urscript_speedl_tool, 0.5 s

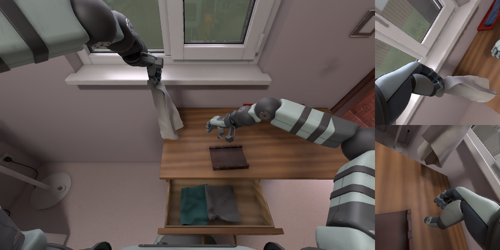R 123 529 391, -1 100 -1, -71 0 70, 40, tips 12 13 104, 17 65 105, 3 66 105, -10 66 102. L -105 277 417, 1 100 1, -25 1 -97, 0, tips 13 -39 102, 16 -50 105, 3 -48 104, -11 -45 102. Base. Head 0 50. Camera 1420, 0 77 64, 100 0 0

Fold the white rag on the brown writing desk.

speedl(in_tool([0.000, 0.000, 0.000, 0.00, 0.00, 0.00]), a=5) # right
rq_move(129) # right
set_thumb([0.000, 0.000, 0.000]) # right
set_index([0.000, 0.000, 0.000]) # right
set_middle([0.000, 0.000, 0.000]) # right
set_ring([0.000, 0.000, 0.000]) # right
speedl(in_tool([0.000, 0.000, 0.000, 0.00, 0.00, 0.00]), a=5) # left
rq_move(255) # left
set_thumb([0.000, 0.000, 0.000]) # left
set_index([0.000, 0.000, 0.000]) # left
set_middle([0.000, 0.000, 0.000]) # left
set_ring([0.000, 0.000, 0.000]) # left
set_base([0.000, 0.000, 0.000])
set_head([0.00, 0.00])
